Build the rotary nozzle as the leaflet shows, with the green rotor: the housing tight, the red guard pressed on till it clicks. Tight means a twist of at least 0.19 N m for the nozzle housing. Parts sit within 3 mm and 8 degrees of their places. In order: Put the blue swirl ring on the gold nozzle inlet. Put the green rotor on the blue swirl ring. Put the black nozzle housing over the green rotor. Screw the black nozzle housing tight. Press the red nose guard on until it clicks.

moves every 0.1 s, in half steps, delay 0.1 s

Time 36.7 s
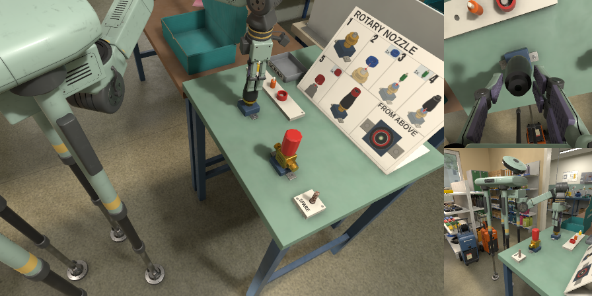C553 R530644429500600501538501408046e453594476

R499500501499432499500
R500500500500484500500
R500500500501544501500
R500500500501590501500e515538511
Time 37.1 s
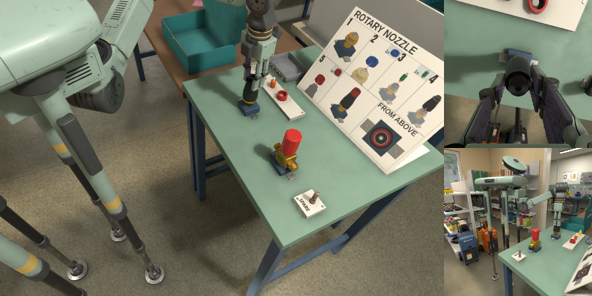C553 R530644429500600501554501416037e454595476

R500500500500614500500
R500500500499616501500
R500500500500616503500e505514503
R500500500501616501500
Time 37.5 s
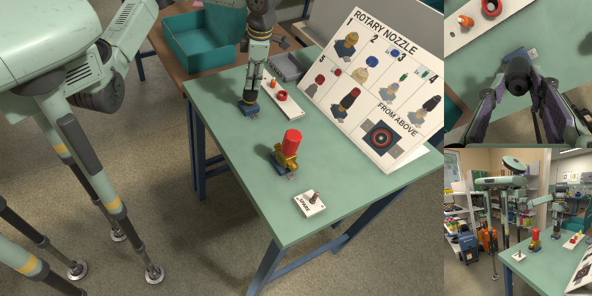C553 R530644429500600500484500401036e456602478

R497500500500614500500e497496500
R499500501501618501500e499500501
R499500501501614501500e499494499
R499500501501616501500e501500499
